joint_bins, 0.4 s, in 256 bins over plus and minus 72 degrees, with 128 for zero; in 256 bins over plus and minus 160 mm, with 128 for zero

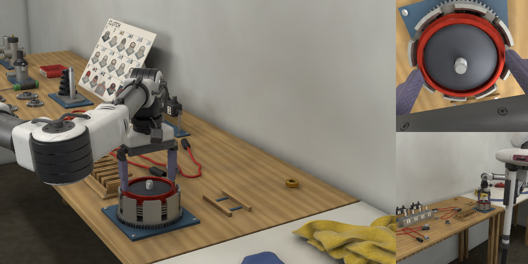R joints 64 91 -85 129 93 -94 -43, 617 3 95, 1 0 -100, -95 -31 -1, 108. Torso joints 653. Base. Camera 427 -1250 648, 22 92 -33, 97 -23 1

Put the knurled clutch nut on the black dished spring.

107 133 132 127 135 129 151 125 127 128 128 128
